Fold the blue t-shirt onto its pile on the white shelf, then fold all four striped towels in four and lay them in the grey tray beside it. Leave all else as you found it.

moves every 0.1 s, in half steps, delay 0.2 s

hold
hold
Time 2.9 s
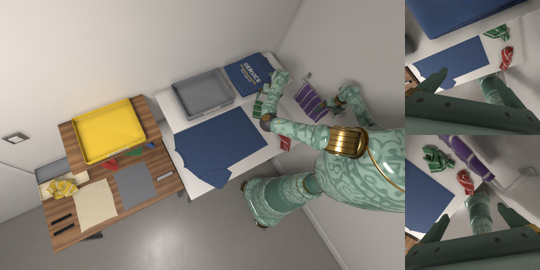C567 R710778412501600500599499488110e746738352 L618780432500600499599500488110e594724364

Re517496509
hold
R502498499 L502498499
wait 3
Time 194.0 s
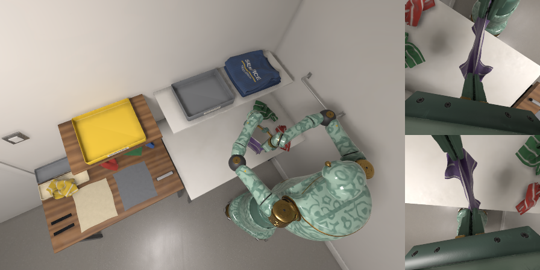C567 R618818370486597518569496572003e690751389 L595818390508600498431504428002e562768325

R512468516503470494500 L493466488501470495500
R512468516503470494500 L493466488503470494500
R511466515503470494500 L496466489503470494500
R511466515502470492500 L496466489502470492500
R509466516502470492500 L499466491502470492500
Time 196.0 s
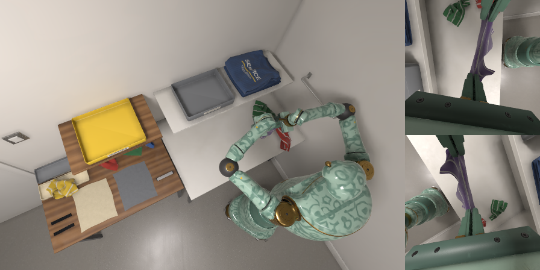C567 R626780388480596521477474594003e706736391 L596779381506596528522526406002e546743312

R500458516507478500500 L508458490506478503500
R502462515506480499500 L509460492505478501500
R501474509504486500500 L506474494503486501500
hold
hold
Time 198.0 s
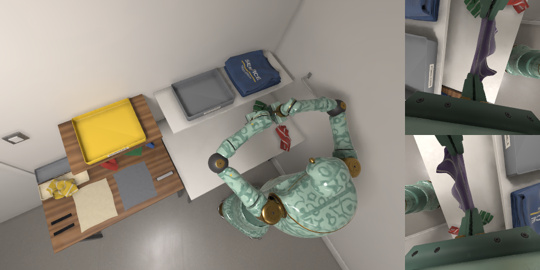C567 R607769396475594522458469585003e692733394 L579768383497594533542531415002e531731314

B526534502
B526534502
B527535502
B527535502
B527535502
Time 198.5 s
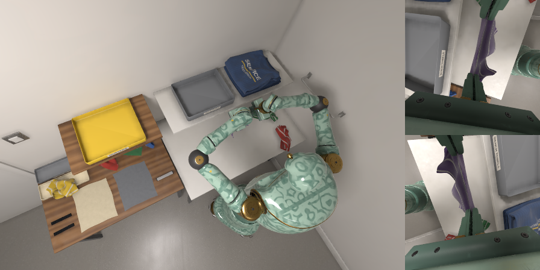C567 R584769400475594522457469585003e670733399 L556768386497594533542531415002e509731317

B525534502
B524532502
B524531502
B522528502
B520526502
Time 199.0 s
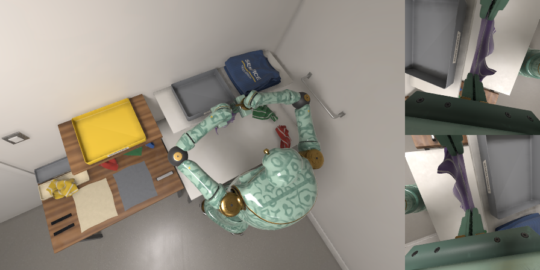C567 R560769404475594522456469584003e646733403 L533768390497594533543531415002e486731321

B518523501
B516520501
B513517501
B510513501
B507510501
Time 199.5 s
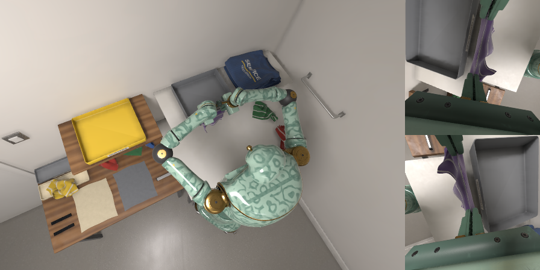C567 R544769407475594522456469584003e628733407 L516768393497594533543531415002e469731324

B504506500
hold
hold
hold
hold
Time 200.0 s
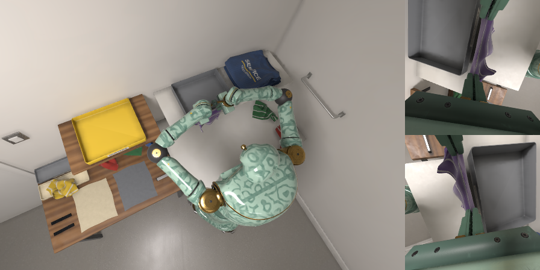C567 R539769408475594522456469584003e622733408 L512768393497594533544531416002e463731324

hold
hold
hold
hold
hold
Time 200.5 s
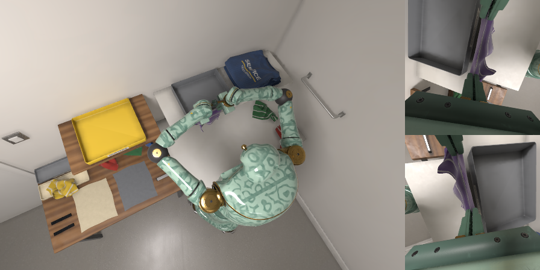C567 R539769408475594522456469584003e623733408 L512768393497594533544531416002e463731324

hold
hold
hold
hold
hold
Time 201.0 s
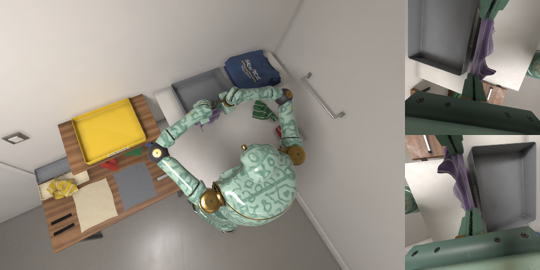C567 R540769408475594522456469584003e622733408 L512768393497594533544531416002e463731324

hold
hold
hold
hold
hold
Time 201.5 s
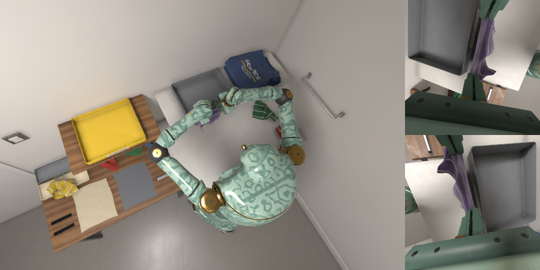C567 R540769408475594522456469584003e622733408 L512768393497594533544531416002e463731324

R498500513 L498500513
R494500525 L494500525
R491502533 L493502532498500501500
R491504533502500499500 L492504530
R492504530 L491504528501498502500
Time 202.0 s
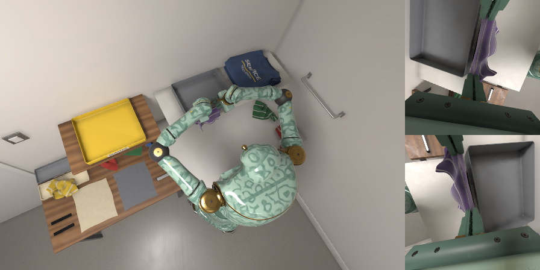C567 R539769411475594522456469584003e622734408 L511768397496594533543531415002e464731326

R491502528502500499500 L491504528501498502500
R490504527 L490504527
R488506528 L490506527
R488508528 L488508528
R489510525 L489510525
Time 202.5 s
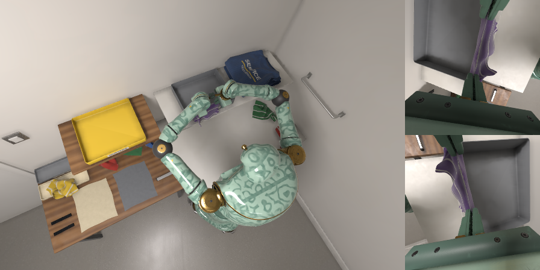C567 R536770419476595522455469584003e619736408 L509770405495595532544531416002e468733330

R488514523 L489512525
R488516523 L489516525
R489520525 L488520523
R489522525 L488522523
R488524523500500500500 L488524523
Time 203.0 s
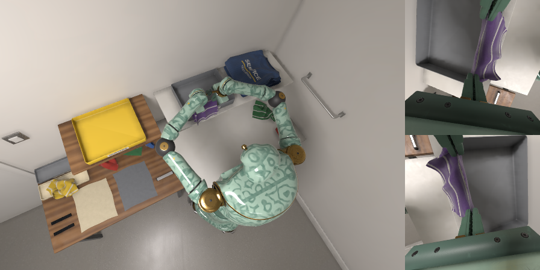C567 R533774427476595522456469584003e616740408 L505774412495595532544531415002e470737333

R488522523 L488524523
R487524521 L488522523
R490522522 L490522522
R490524522 L490522522
R490522522503500501500 L490524522
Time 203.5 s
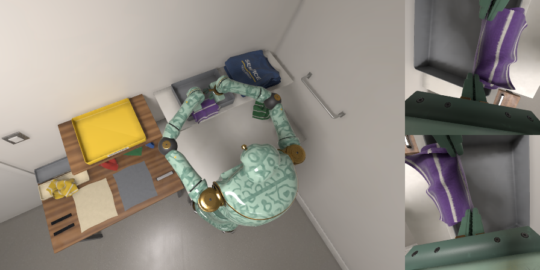C567 R529781433476595522455469584003e612744408 L502781419495595532544531415002e473742336

R487522521 L488522523504500502500
R489524520503500501500 L487522521
R489524520504500502500 L489524520
R489524520504500502500 L492524521503500501500
R489524520 L489524520
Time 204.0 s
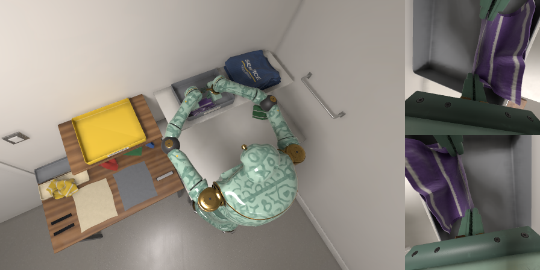C567 R526788439476594523456468584003e608749407 L499787425494594533543532416002e476746339

R489524520503500501500 L489524520504498502500
R489524520504500502500 L489526520
R489526518 L490526519503500501500
R490526519503500501500 L490524519503500501500
R489524518503500501500 L491524517503500501500
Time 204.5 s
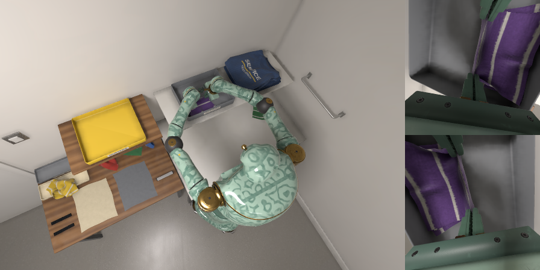C567 R523795445475593525456466583003e604753406 L496795431493594535544534417002e479751342

R493514508 L494516510503500501500
R499504503
hold
hold
hold
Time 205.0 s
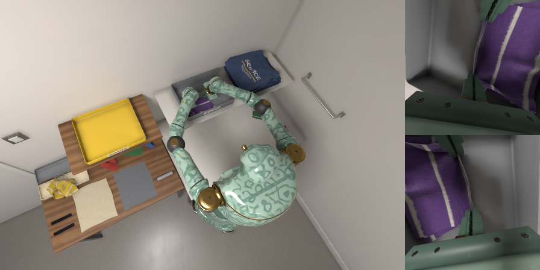C567 R521799448474593527456464583003e601756405 L494798434493593536543536417002e482753343

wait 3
L500502500
R499500503501500502500 L499502503
R498500508504500502500 L498502508503500501500
R495502512 L497502511504500502500
R495502512505500501500 L495502512504500502500
R495500512 L495502512504500502500
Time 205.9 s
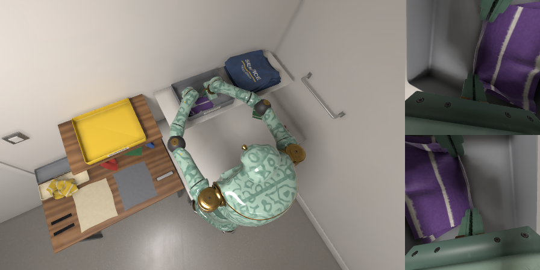C567 R521799449473592528457463582003e601756405 L494799435492592537543537418002e482753343

R495500512504500502500 L495502512505500501500
R495500512504500502510 L495502512505500501510
R494500510503500501506 L494502510503500501508
R494498510500500500511 L496498509500500500508
R494496510 L496496509
